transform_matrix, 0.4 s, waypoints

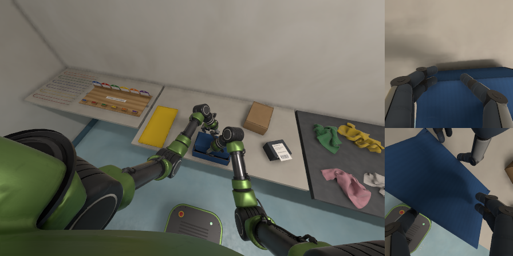R 521 -25 932, 39 -1 -92, 64 -72 27, 101, tips 0 -60 145, 12 58 146, -12 57 146. L 646 39 894, 17 1 -98, -20 -98 -5, 43, tips 0 31 146, 12 -29 146, -12 -29 147. Base. Head 15 55. Camera 103 19 1698, 55 15 -82, 26 -97 0
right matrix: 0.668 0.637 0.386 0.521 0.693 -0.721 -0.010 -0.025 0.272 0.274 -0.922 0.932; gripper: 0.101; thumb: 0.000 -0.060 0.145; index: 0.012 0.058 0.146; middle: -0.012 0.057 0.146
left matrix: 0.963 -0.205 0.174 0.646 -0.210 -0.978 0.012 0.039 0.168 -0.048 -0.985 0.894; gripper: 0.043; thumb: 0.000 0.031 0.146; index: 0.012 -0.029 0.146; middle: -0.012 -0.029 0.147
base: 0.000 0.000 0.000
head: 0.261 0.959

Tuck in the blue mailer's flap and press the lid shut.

right matrix: 0.661 0.618 0.425 0.519 0.688 -0.725 -0.017 -0.025 0.298 0.304 -0.905 0.917; gripper: 0.085; thumb: 0.000 -0.055 0.146; index: 0.012 0.057 0.147; middle: -0.012 0.057 0.147
left matrix: 0.963 -0.207 0.172 0.645 -0.212 -0.977 0.013 0.039 0.165 -0.049 -0.985 0.893; gripper: 0.044; thumb: 0.000 0.032 0.146; middle: -0.012 -0.030 0.147
head: 0.264 0.960
